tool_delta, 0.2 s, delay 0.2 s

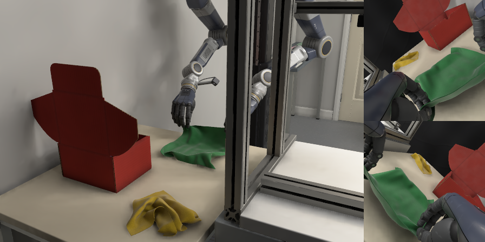R 6 488 1313, -7 97 -25, -26 -26 -93, 0, tips 16 42 123, 21 56 125, 4 56 124, -13 53 122, -28 55 110. L 163 491 1220, -24 96 -14, 62 26 74, 0, tips 15 -43 122, 20 -56 125, 4 -57 124, -13 -54 122, -28 -56 109. Base. Camera 549, -1 34 94, 100 3 0

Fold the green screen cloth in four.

R487484501503500500500t500503499i500497499m500500500r500500500l500501500 L518509504497500500500t500499500i500502499m500500500r500499500l500499500 B500500500
